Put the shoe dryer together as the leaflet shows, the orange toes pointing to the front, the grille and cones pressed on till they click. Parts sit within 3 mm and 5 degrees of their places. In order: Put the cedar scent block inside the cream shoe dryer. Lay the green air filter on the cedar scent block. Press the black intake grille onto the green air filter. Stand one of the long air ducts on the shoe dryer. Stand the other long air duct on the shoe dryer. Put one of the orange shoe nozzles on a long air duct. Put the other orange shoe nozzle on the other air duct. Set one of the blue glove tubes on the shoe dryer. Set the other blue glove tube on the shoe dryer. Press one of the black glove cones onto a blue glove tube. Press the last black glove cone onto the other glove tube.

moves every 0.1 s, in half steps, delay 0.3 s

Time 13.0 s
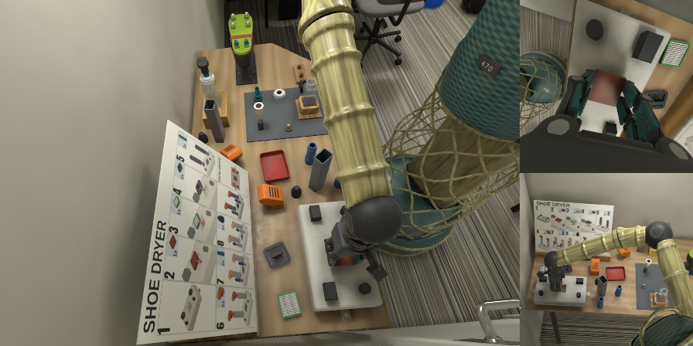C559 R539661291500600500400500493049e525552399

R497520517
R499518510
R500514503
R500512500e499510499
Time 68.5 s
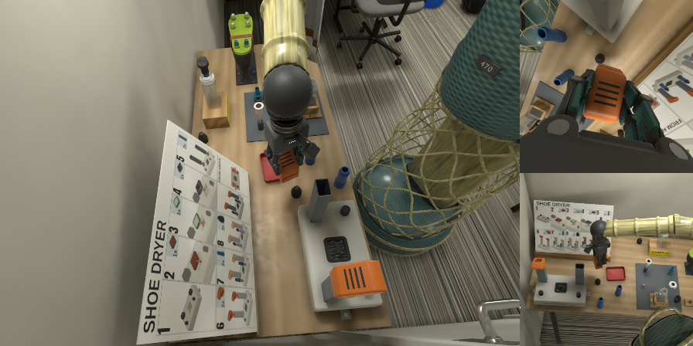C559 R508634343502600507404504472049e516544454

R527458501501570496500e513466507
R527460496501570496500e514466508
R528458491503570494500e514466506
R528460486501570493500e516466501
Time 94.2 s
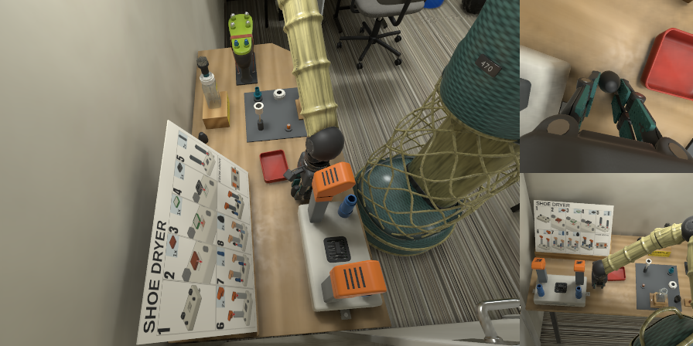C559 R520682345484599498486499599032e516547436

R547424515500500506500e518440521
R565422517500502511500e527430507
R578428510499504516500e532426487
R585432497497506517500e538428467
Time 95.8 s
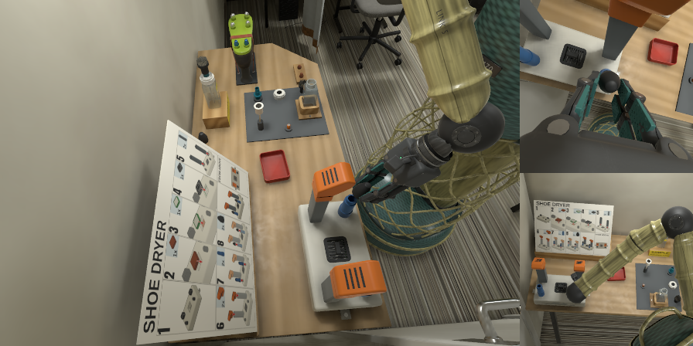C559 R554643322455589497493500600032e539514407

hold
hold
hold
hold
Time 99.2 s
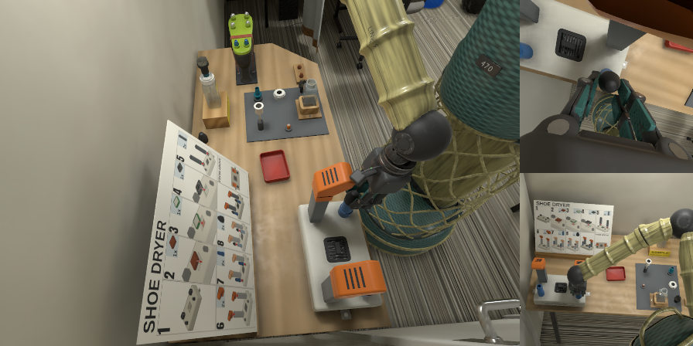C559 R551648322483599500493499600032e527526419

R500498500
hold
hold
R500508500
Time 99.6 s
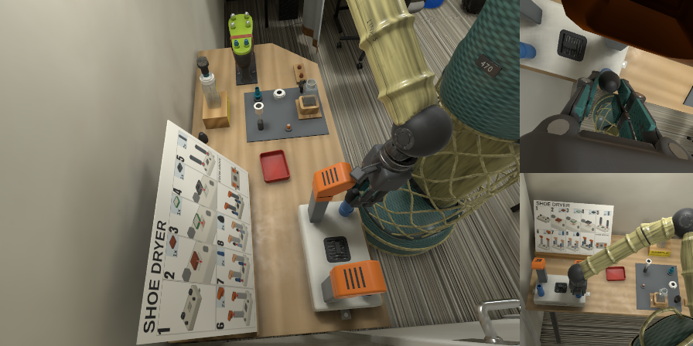C559 R551646322484599499493500600032e527526420

R500514500501500501513e497512492
R500510500
hold
R501500501
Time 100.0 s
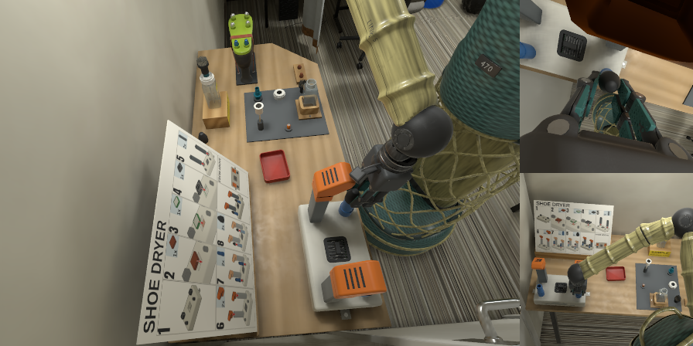C559 R551647322483599500493499600032e527527419

R503498500
R503484500
R506464500
R511434503e511466523
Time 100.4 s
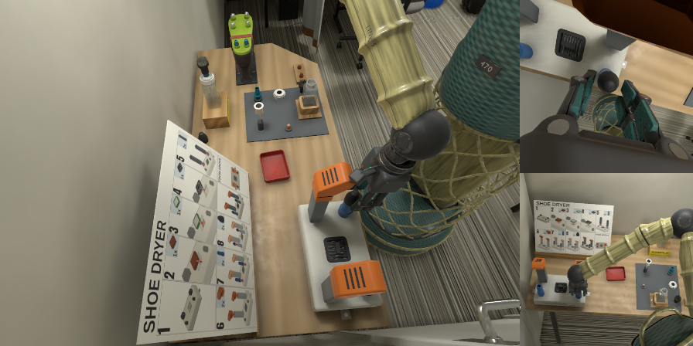C559 R551648322483599500493499600045e527527419

R514414508e513460535
R506418531e512456554
R497434557e509462573
R485452581e502472595
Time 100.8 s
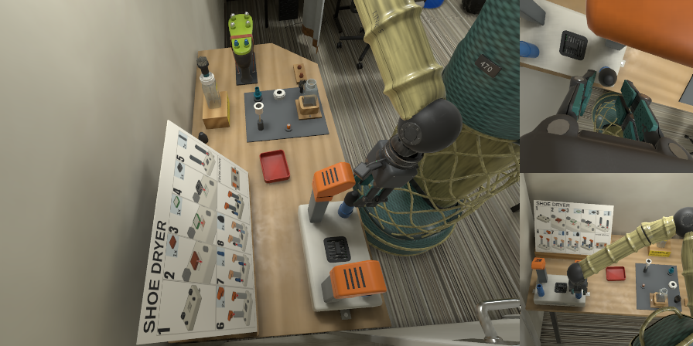C559 R552637323483599500493499600045e530520424

R472470596501502499503e498484607
R459486601501506499500e495494610
R451498598500510500500e496504609
R444508594500516500500e498510602
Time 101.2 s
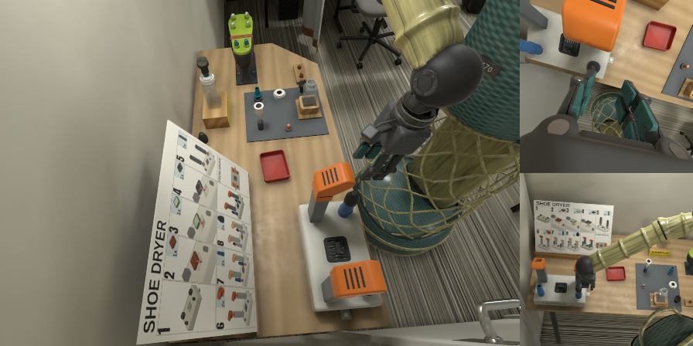C559 R550623339483599500493499600047e530514443

R437512592501522499500e500514593
R433516585503528500500e502516583
R427520580503534500503e503518574
R421522574500536500500e503520565
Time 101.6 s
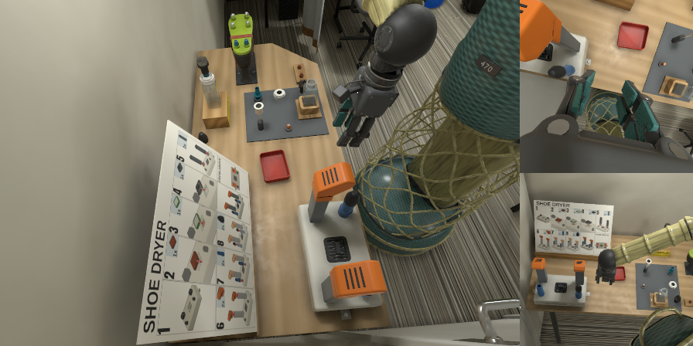C559 R540624357483599500503500600048e530515467

R417522567500536500500e502520558
R414524561501534501500e499524547
R410526554501534501500e497526537
R407528549500536500500e494526525
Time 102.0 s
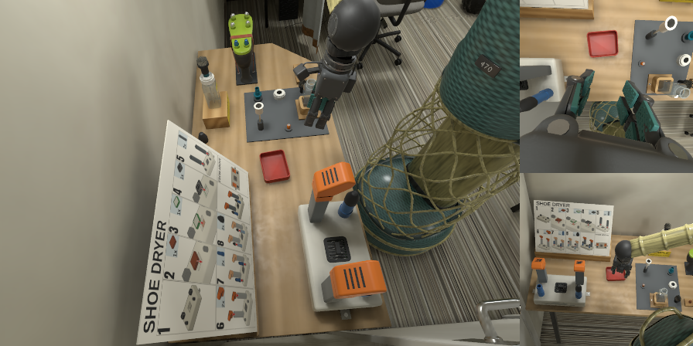C559 R523628374485599504527500596051e531520482

R404528543500536500500e492524517
R401528537501534501500e489526506
R403530530501534501500e486528494
R401532523500534503500e483528486
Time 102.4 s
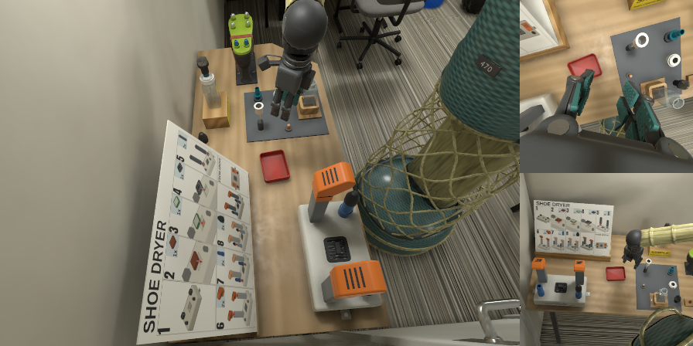C559 R503633386487599508552500586051e529526489

R397534519500536503500e479530479
R398534515500534500500e476532470
R398538509500534500500e474534461
R400542502500532503500e474538458
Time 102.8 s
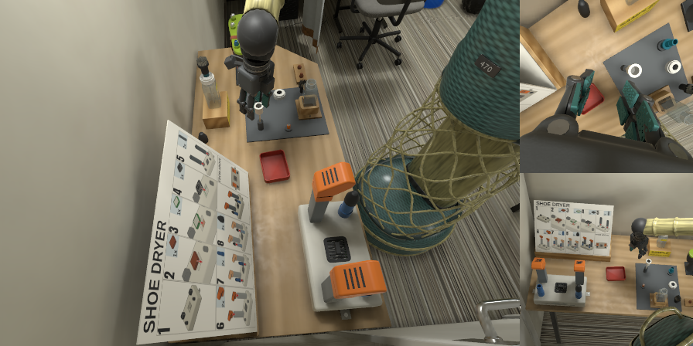C559 R482640393490599512572499569051e526533487

R401544498500528503500e473544453
R405550496500522503500e471550449
R411560493500516503500e473556448
R429568495500508503500e476558453
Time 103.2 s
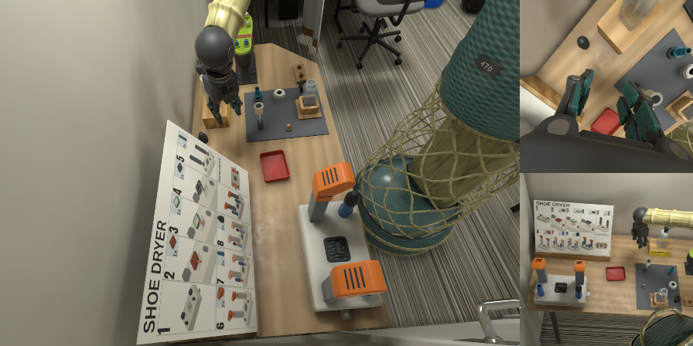C559 R460649395494599514587499549051e520541478

R452568497e481550465
R475552500e489536480
R493532499
R500516497500500503500
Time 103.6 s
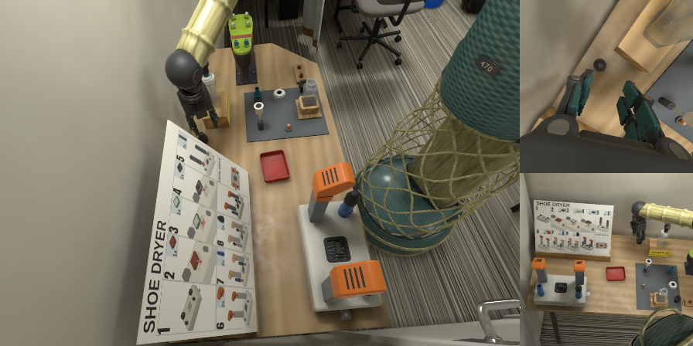C559 R442662394495599515592498540051e514554468

R500506497
hold
hold
hold
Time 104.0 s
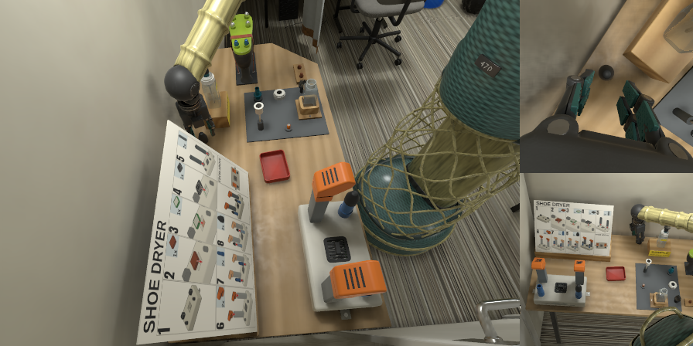C559 R440669394494599515592500540051e514556466

R500510500500500500497
R497522500500500500496
R494536503
R494544506499500501500e493528496
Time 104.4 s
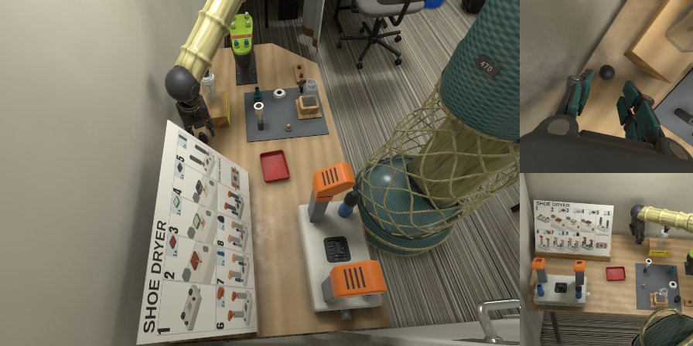C559 R440670394494599515592500540050e513557466

R497544506e494530500
R499536504
R500522503
R499512501500500500474
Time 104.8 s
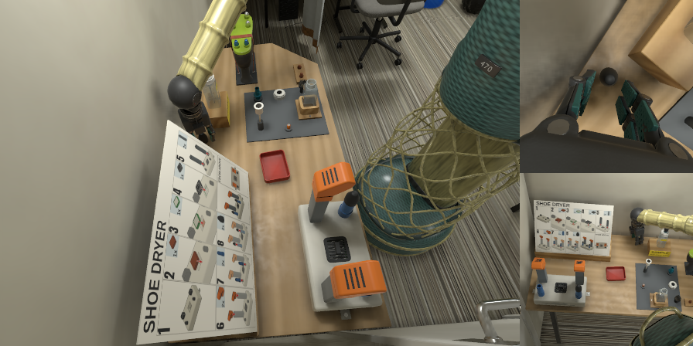C559 R439679395494599514592500540047e512562465

R501506501
R501504501
hold
hold
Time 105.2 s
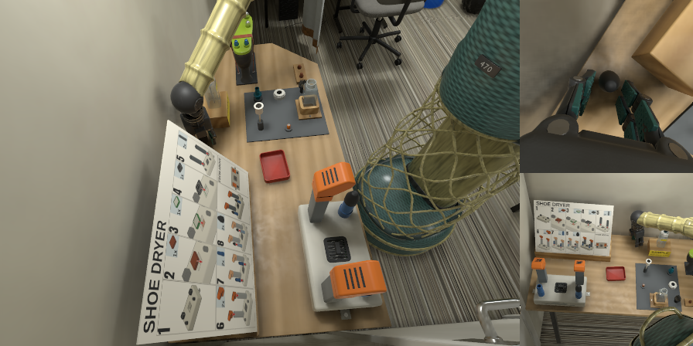C559 R438682396494599514592500540033e512564464

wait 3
R501484499
R501462499
R501430496e509462514
R506406494e510454518
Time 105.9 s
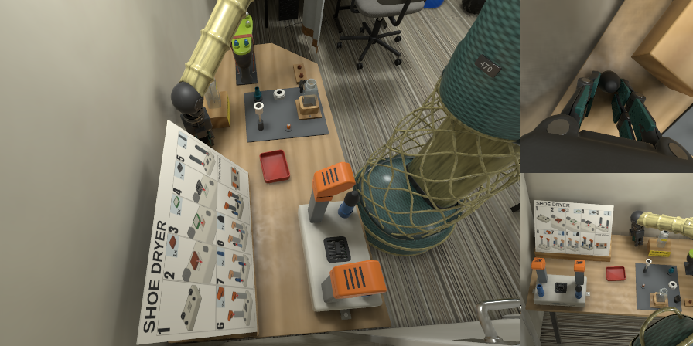C559 R438682396494599514592500540032e512564465

R513394487501496499500e516444518
R517394480503494500500e517442511
R523396474503492500500e517440503
R528398469503488500500e517442500
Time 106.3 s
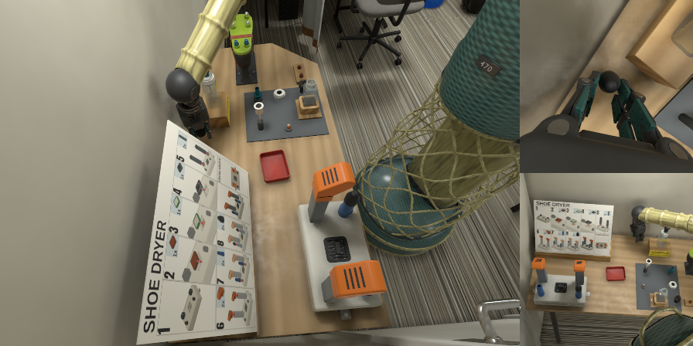C559 R440663395493599514591500541032e514553468

R535402462503484500500e517444494
R541406456504482501500e518444490
R546412450506480503500e518446487
R553420446506478503500e518450484
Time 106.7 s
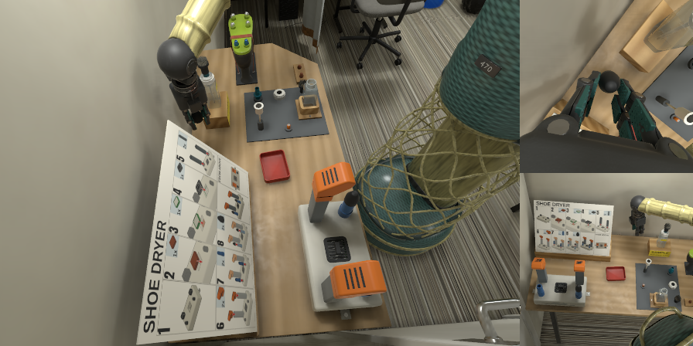C559 R444643389491598515588501547032e518540469

R558426442504476501500e520452480
R561432439504476501500e518456476
R565438435506476503500e518458473
R568448435504476504500e517460472
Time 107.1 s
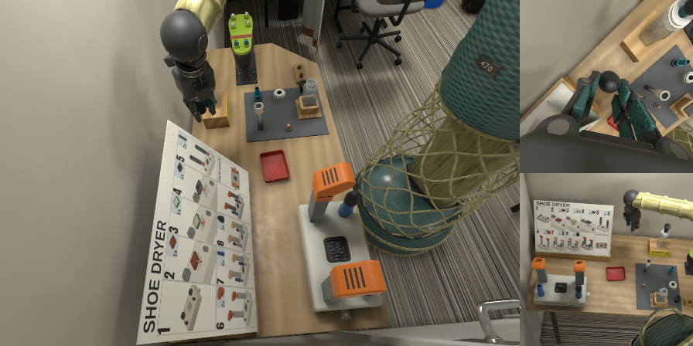C559 R455625379486598517579501561032e523529466

R572452433503474503500e517462469
R573458432503476503500e517464466
R575464430503476503500e517468460
R576468429504476504500e518470459
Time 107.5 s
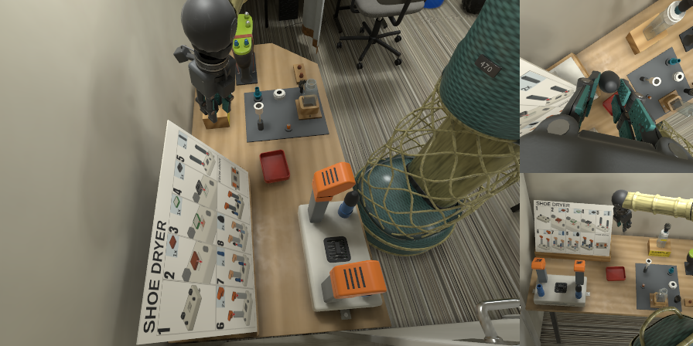C559 R469612365481597517566501575032e527520460

R579474429504476504500e517474457
R582478429501476504500e517474455
R580482430501476504500e517476455
R582486429501474504500e518478450
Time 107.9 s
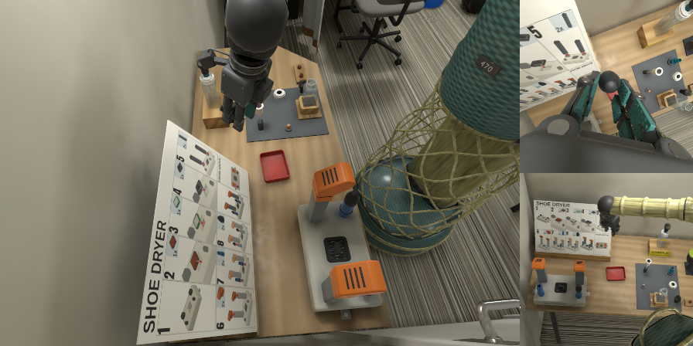C559 R486604349474595515551500586032e531513450

R582492429501474504500e518482448
R585496429501476504500e518484445
R583500430501476504500e518488442
R585502429500474506500e520488441
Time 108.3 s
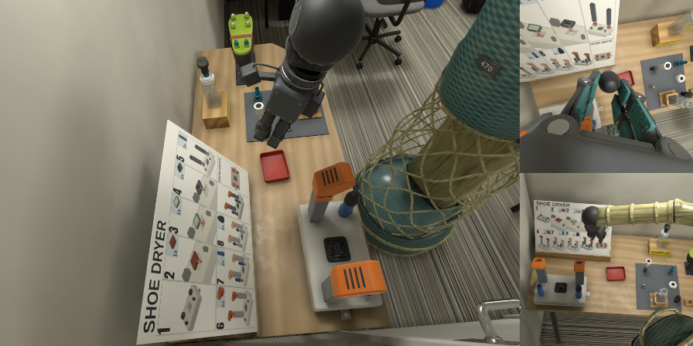C559 R506601332468594511532500595032e535508439

R583508430500474506500e518492439
R583512430500476506500e518496436
R582518432500476506500e521500433
R583520430499476504500e522502432
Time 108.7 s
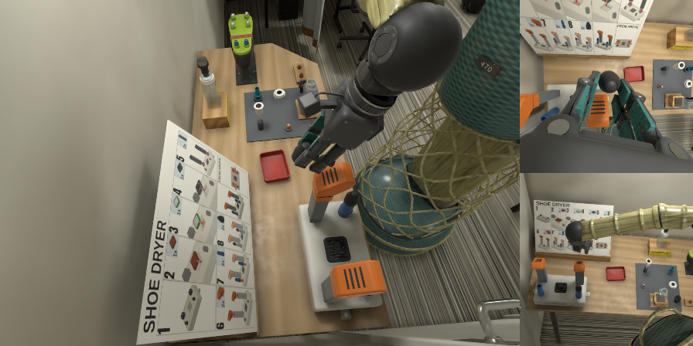C559 R522601318463593506515500599032e539505426

R580526430499476504500e522504432
R577532433499476504500e522508429
R575540433499478504500e524516428
R572546433499482504500e524522422
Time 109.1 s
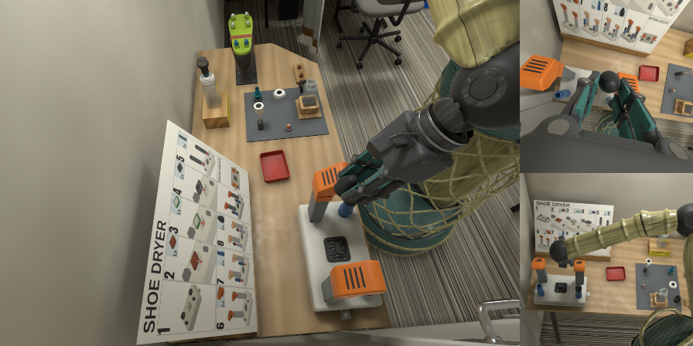C559 R542606301458591498495500600032e544505410

R563556436499486501500e521530422
R555568436499488501500e521536422
R536582443499490501500e515548425
R514588452499492501500e507554436
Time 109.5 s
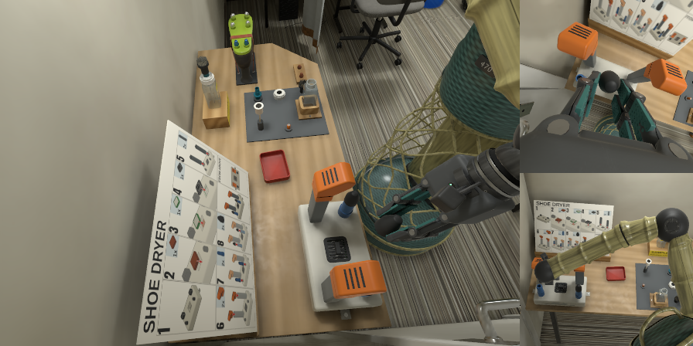C559 R556615289456590492482500598032e549510393

R489586466e496556453
R472576480e489550472
R472552492e489534486
R482530499e491520494
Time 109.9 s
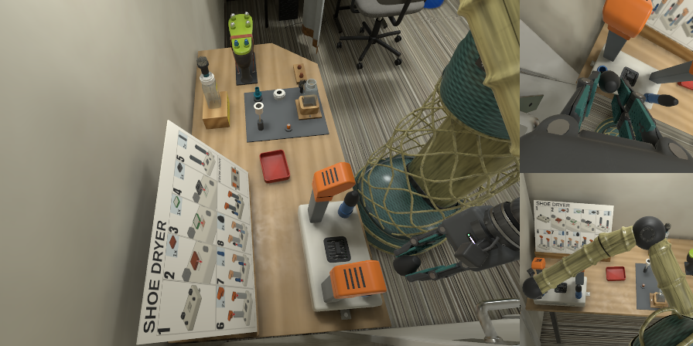C559 R562633277456589490476499597032e551521379

R489512500
hold
hold
hold
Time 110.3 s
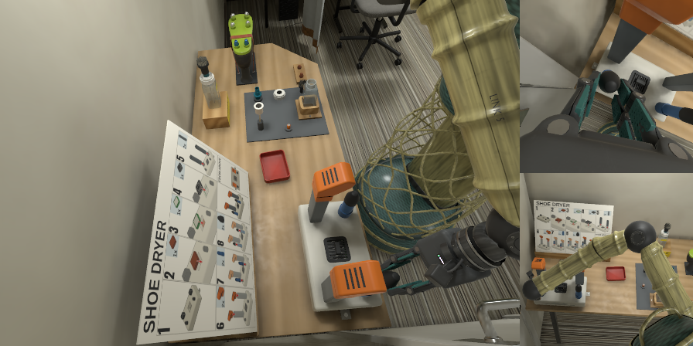C559 R557643275456589489476500597032e550526377

hold
R499508499503500503500
R496516499506500503500
R499516499
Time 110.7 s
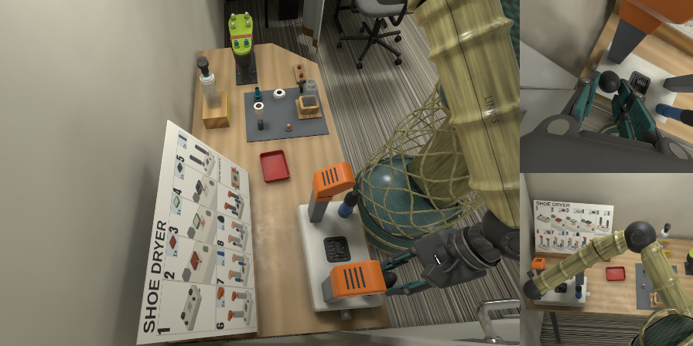C559 R557643275456589489476500597032e550526377

R499510499
R494504500
R492502500
R492500497501500490500
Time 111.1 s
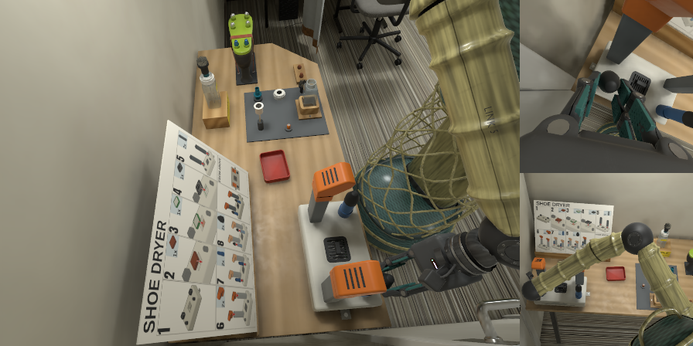C559 R556646274455589491476497597032e551528374

R493498499504500479500e461532526
R492498500506502472500
R490500501506500472500
R493498499504500473500
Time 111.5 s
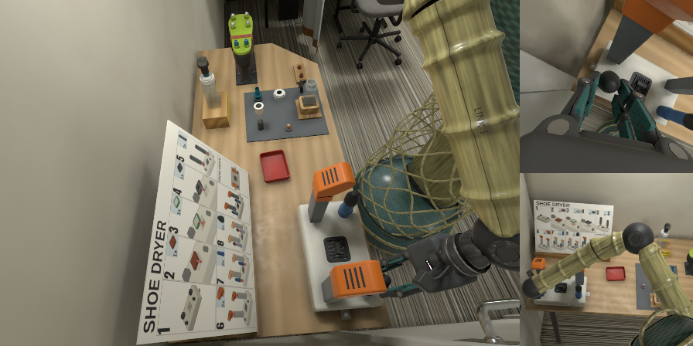C559 R555646274462592493476498597032e546531377

R496500499504500476500
R500504500504500484500
R501506501
R503504500
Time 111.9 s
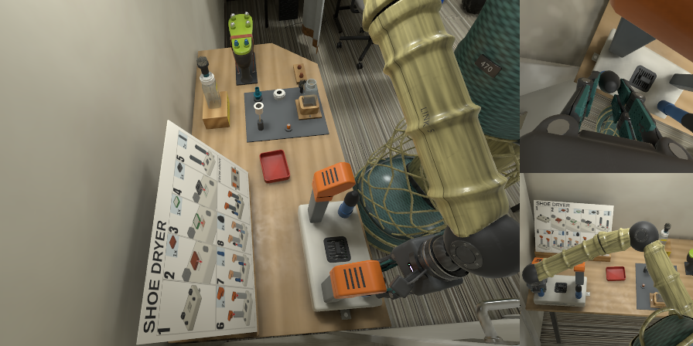C559 R553646274483598497476499597032e539539382

hold
hold
hold
R500508500
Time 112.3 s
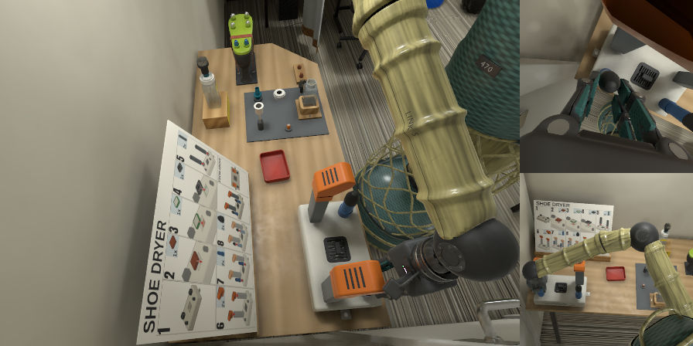C559 R554647274484599497476499597032e538540382

R503514500e496512499
R500516500
R499518501
R499520501
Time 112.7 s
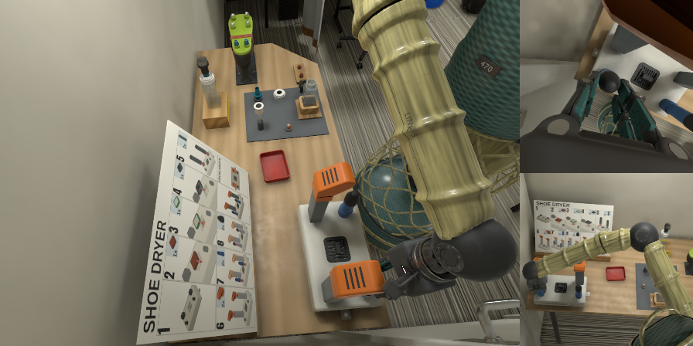C559 R554648274484599497476499597032e538541382

R499514501
R497500503
R497484503
R499482501
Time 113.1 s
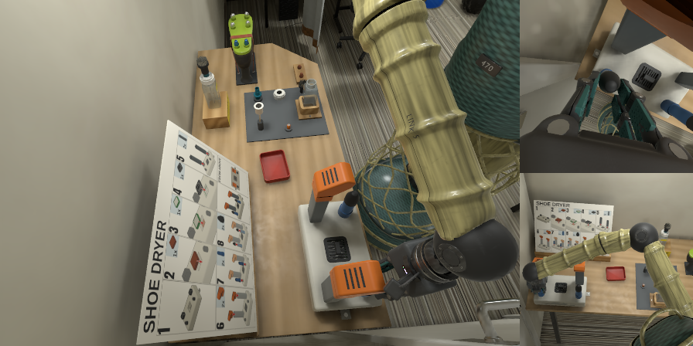C559 R554648274483598496475499597032e538541382

hold
hold
hold
R500508503e497508500
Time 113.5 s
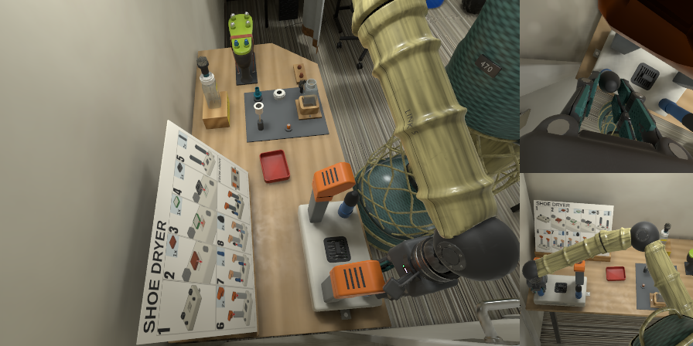C559 R554646274484599496476500597031e538540383

R500514503500500500513e496512499
Re499506499
R500502500
hold
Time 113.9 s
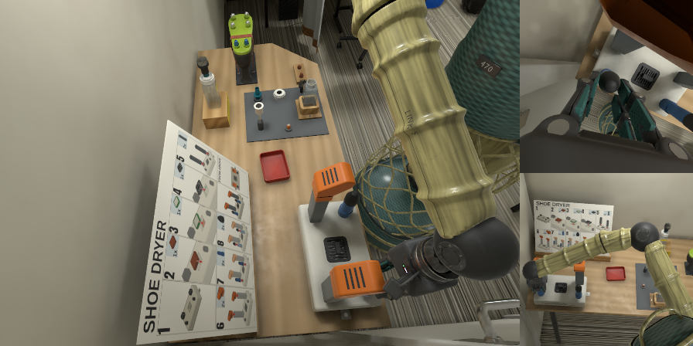C559 R554647274484599496475500597035e537541383

R501498501
R501486501
R504468501
R510442501e506470511
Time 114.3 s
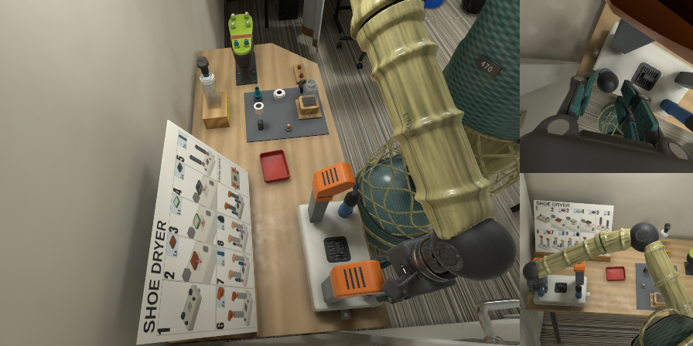C559 R554648274484599497476499597045e538541383

R520426503500500500539e507464516
R533432507e511460511
R550444510500500500539e516462504
R557452511e518464501
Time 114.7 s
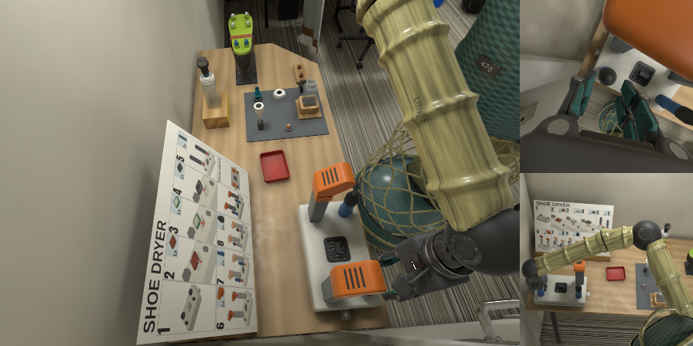C559 R557634275484599496476500597061e539535385

R554458508e517470500
R534466505
R514476503501500499500
R504488501
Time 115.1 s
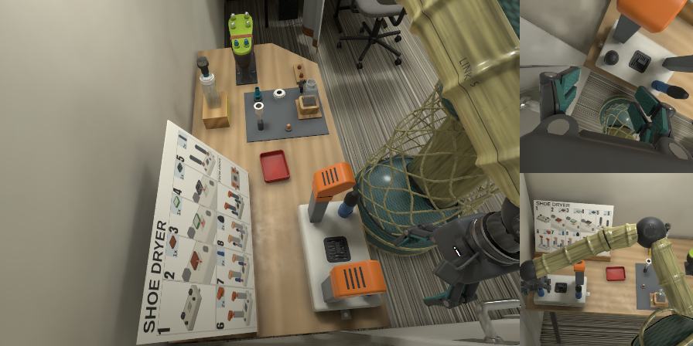C559 R567625277483599496476500597090e542527386

R501496501
hold
hold
hold
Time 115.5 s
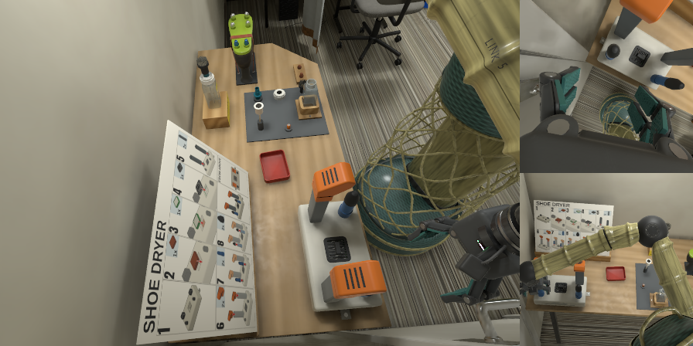C559 R569622277484599497476499597090e543525387

hold
hold
hold
hold
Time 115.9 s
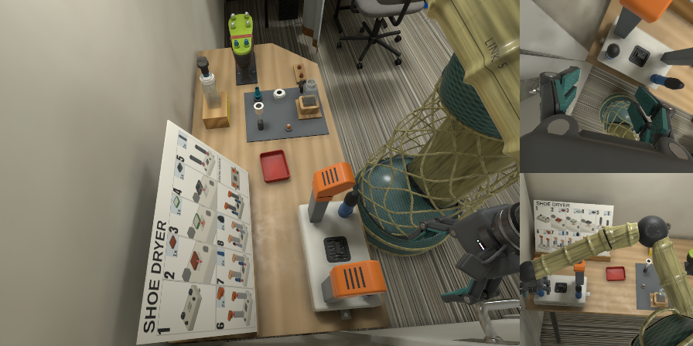C559 R569622277484599497476499597090e543525387

hold
hold
hold
hold
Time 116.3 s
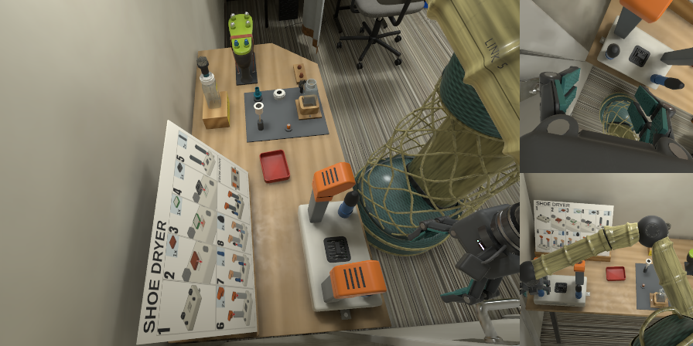C559 R569622277484599497476499597090e543525387

done
